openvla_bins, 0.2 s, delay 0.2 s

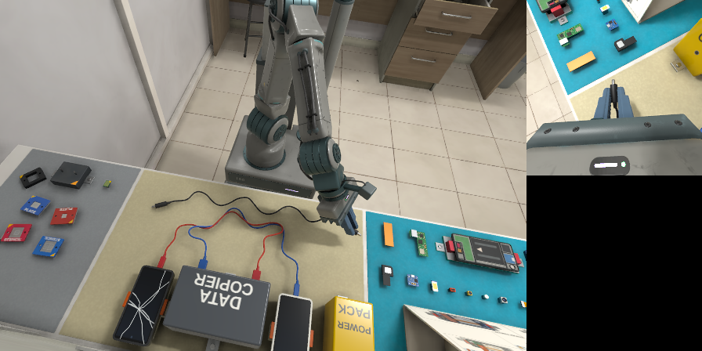R 216 127 700, 45 75 49, -57 66 -49, 11. Base. Camera 700, 6 -57 -82

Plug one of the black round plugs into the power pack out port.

125 138 122 126 144 152 1 128 128 128
